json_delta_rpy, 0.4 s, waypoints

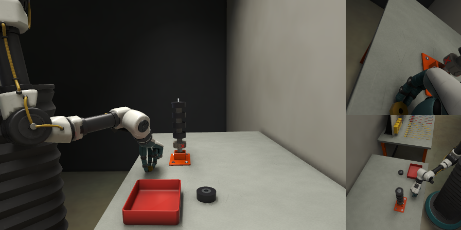R 418 -232 19, 0 1 -100, 93 37 0, 28, tips 15 23 125, 24 65 126, 6 66 126, -10 43 56, -22 42 51. Base. Camera -146 -886 344, 73 67 -14, 67 -74 -3

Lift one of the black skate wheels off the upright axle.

{"arm": {"position": {"x": 0.0, "y": -0.1, "z": -0.4}, "grip": 0.45, "thumb": {"thumb_x": -0.1, "thumb_y": -5.2, "thumb_z": 0.1}, "index": {"index_x": -0.1, "index_y": 10.6, "index_z": 0.1}, "middle": {"middle_x": 0.0, "middle_y": 8.8, "middle_z": 0.1}, "ring": {"ring_x": 0.0, "ring_y": -2.2, "ring_z": 6.3}, "little": {"little_x": 0.9, "little_y": -2.2, "little_z": 5.2}}, "base": {"forward": 0.2, "left": 0.0, "turn_left": 0.0}}
